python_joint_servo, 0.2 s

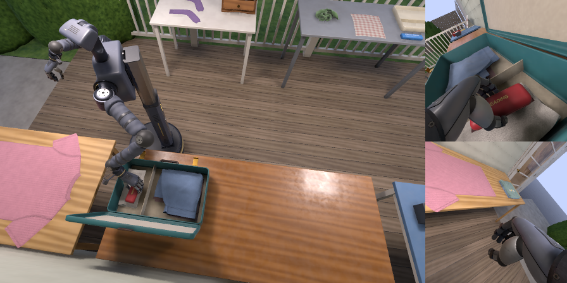R joints 57 50 -40 136 60 -98 48, 440 -170 318, 0 0 -100, 95 30 0, 20, tips 15 29 124, 21 64 125, 4 64 125, -13 65 121, -27 67 109. L joints 98 126 -140 115 31 -87 167, 73 633 58, 10 28 -96, 86 -50 -6, 53, tips 15 -10 124, 21 -79 126, 4 -78 126, -13 -78 121, -28 -77 109. Torso joints 724. Base. Camera -326 1096 1392, -11 -45 -88, -97 23 0
right.servo_j([0.989, 0.873, -0.701, 2.367, 1.039, -1.716, 0.844])
right.gripper.move(0.020)
right.move_thumb(0.015, 0.029, 0.124)
right.move_index(0.021, 0.064, 0.125)
right.move_middle(0.004, 0.064, 0.125)
right.move_ring(-0.013, 0.065, 0.121)
right.move_little(-0.027, 0.067, 0.109)
left.servo_j([1.719, 2.198, -2.451, 2.015, 0.549, -1.513, 2.915])
left.gripper.move(0.053)
left.move_thumb(0.015, -0.010, 0.124)
left.move_index(0.021, -0.079, 0.126)
left.move_middle(0.004, -0.078, 0.126)
left.move_ring(-0.013, -0.078, 0.121)
left.move_little(-0.028, -0.077, 0.109)
torso.move(0.724)
base.move(0.000, 0.000, 0.000)

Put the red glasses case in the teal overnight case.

right.move_ring(-0.012, 0.064, 0.122)
left.servo_j([1.722, 2.196, -2.459, 2.014, 0.547, -1.511, 2.920])
left.gripper.move(0.038)
left.move_thumb(0.014, -0.034, 0.120)
left.move_index(0.021, -0.067, 0.124)
left.move_middle(0.004, -0.070, 0.124)
left.move_ring(-0.013, -0.077, 0.122)
left.move_little(-0.029, -0.075, 0.109)
